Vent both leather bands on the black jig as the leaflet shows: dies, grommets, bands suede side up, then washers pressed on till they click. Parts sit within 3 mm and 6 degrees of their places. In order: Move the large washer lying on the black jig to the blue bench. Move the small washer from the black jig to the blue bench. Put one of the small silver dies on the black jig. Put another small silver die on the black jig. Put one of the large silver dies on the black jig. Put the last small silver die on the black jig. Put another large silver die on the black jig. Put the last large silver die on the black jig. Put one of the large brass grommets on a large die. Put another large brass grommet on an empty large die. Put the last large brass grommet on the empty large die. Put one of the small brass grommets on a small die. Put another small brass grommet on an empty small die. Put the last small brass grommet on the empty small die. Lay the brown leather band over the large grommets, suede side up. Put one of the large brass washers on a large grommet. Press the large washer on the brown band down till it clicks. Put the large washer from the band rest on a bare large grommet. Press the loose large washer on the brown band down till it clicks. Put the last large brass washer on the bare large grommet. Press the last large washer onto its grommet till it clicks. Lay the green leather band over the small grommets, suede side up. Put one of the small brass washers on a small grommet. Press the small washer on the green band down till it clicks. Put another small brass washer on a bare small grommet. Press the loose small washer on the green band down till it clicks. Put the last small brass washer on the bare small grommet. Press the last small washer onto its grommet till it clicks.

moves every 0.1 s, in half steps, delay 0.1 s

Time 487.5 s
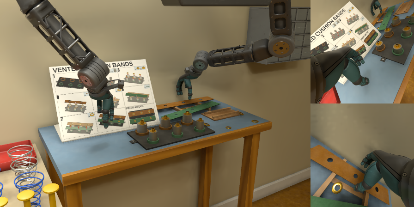C518 R540615624499600502451498587069t515504624i524590625m506586626r490540566e629540560 L459602501500600500499500400051t515486625i524420625m507420625r490460566e410478463

Rm500506499
Rm500507499
Rm500508499
R498498510m500508499
Rm500508499
Rm500508499
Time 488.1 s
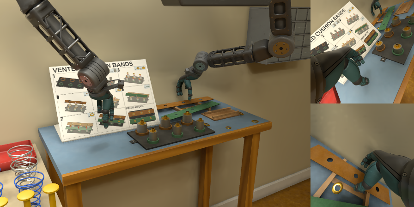C518 R540615624499600503451497587070t515503624i524590625m507588625r490540566e629540560 L459602501500600500499500400051t515486625i524420625m507420625r490460566e410478463

hold
Rm499508499
Rm499508499
R495500511m499508499
R492516512m499508499
R491532511
R490536513
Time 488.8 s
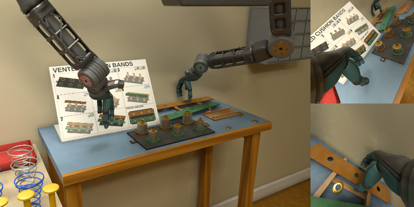C518 R540617623499600503451496587071t515503624i524590625m506590626r490540566e628540559 L459602501500600500499500400051t515486625i524420625m507420625r490460566e410478463

R490530513m500508498
R492524514
R492520514t500506500i500494500m501498499
R492512514t500512500i500488500m501489500
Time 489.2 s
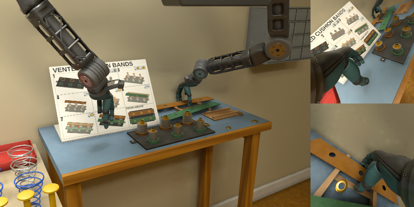C518 R539624623498600504452496587071t515504624i524590625m506590625r490540566e625542558 L459602501500600500499500400051t515486625i524420625m507420625r490460566e410478463

R492504514t500512500i500489500m501489500
Rt500505500i500499500m500501500
Rt500505500i500501500m500503500r500500498
R498502505t500507500i499500500m500501500r500500497
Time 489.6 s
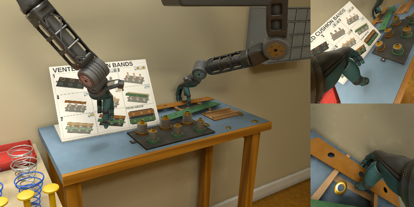C518 R539625624499600503451497587055t515509624i524581626m506579625r490540565e624542559 L459602501500600500499500400051t515486625i524420625m507420625r490460566e410479463

Ri500498500r500500497
R498498505r500500497
R498494505
R498490505
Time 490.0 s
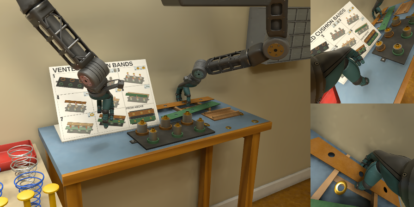C518 R539625624499600502451498587054t515510625i524580626m506579626r490540562e624542559 L459602501500600500499500400051t515486625i524420625m507420625r490460566e410478463

R498484505
R498470505
R496458505
R496454505
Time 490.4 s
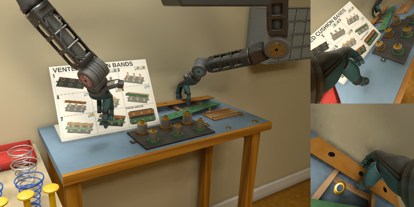C518 R539621624499600501451498587054t515510625i524580626m506579626r490540561e625541560 L459602501500600500499500400051t515486625i524420625m507420625r490460566e410478463

R496456505
R498470505
R498482505
hold
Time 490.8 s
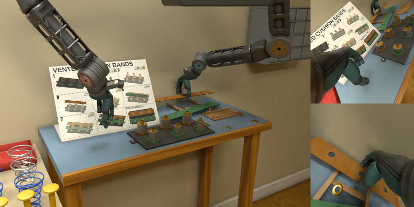C518 R539615624499600501451499587054t515510625i524580626m506579626r490540561e627540560 L459602501500600500499500400051t515486625i524420625m507420625r490460566e410478463

hold
hold
hold
Ri500498500m500499499r500501499
hold
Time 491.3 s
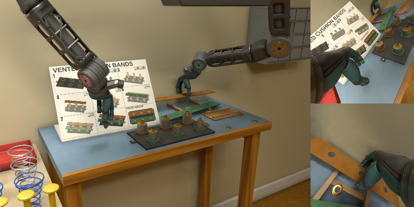C518 R539615624499600501451499587054t515510625i524580626m506579626r490540561e628540560 L459602501500600500499500400051t515486625i524420625m507420625r490460566e410478463

hold
R496470505e510492511
R496442505
R498410505
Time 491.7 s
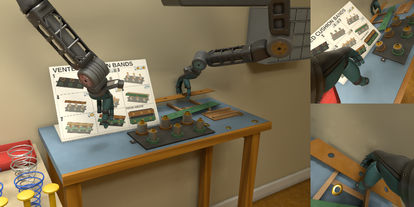C518 R539611624499600501451499587053t515510625i524579626m506578626r490541560e629539562 L459602501500600500499500400051t515486625i524420625m507420625r490460566e410478463

R499392502
R500382491
R503388473
R507412440
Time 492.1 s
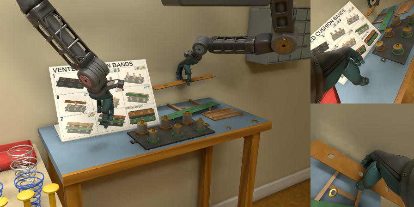C518 R539593624499600502451498587053t515511625i524579626m506579625r490541560e634536563 L459602501500600500499500400051t515486625i524420625m507420625r490460566e410478463

R514438410t501505500e539490476
R515466393
R518486387
R518500383
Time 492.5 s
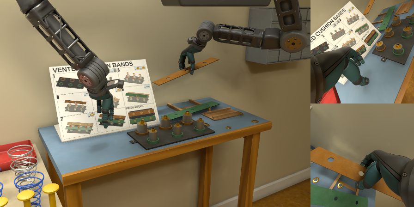C518 R541579608499600502451498587052t515512625i524580626m506578625r490541560e641534559 L459602502500600500499500400051t515486625i524420625m507420625r490460566e410478463

R517500385
R517500385
R517500385499500502500e529488445
R517500385e528486447
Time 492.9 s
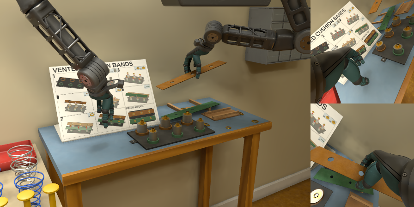C518 R546579581499600502451498587052t515512625i524580626m506578625r490541560e650533543 L459602501500600500499500400051t515486625i524420625m507420625r490460566e410478463

R516500387e523488444
R508500385e512492440
R495500386
R466500399
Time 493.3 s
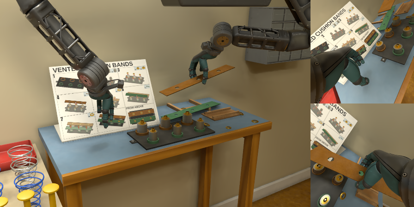C518 R549579560499600502451498587052t515512625i524580626m506578625r490541560e653531534 L459602501500600500499500400051t515486625i524420625m507420625r490460566e410478463

R438500419
R411500464
R395500503e392556486
R389504531e385552507
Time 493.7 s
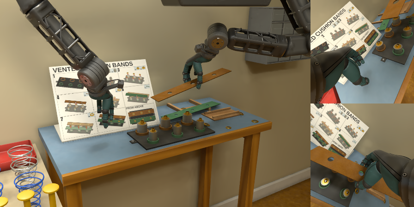C518 R537579544499600502451498587052t515512625i524580626m506578625r490541560e642538522 L459602501500600500499500400051t515486625i524420625m507420625r490460566e410478463

R393512537
R405536536
R422564531
R451588522
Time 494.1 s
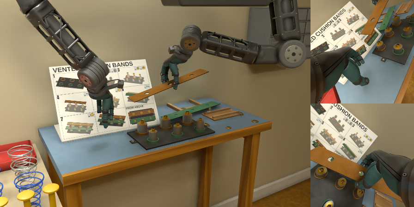C518 R513584551500600501451499587052t515512625i524580626m506578625r490541560e616547524 L459602501500600500499500400051t515486625i524420625m507420625r490460566e410479463

R478600510
R496586505e498502514
R502562501501498503500
R502532501
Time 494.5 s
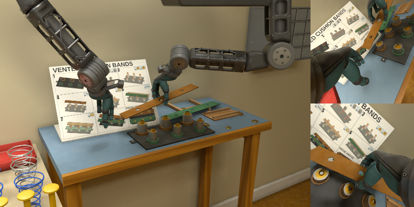C518 R508601553500600501451499587052t515512625i524580626m506578625r490541560e613548525 L459602501500600500499500400051t515486625i524420625m507420625r490460566e410479463

R503514499
hold
hold
hold
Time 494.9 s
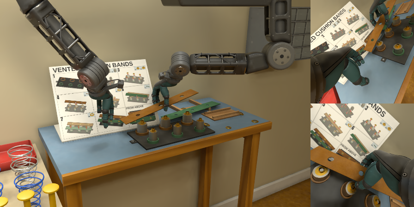C518 R509605553499600502451498587052t515512625i524580626m506578625r490541560e613548526 L459602501500600500499500400051t515486625i524420625m507420625r490460566e410478463

hold
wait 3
R506506492495502506500
R515514482490502513500
R521520477486502516500
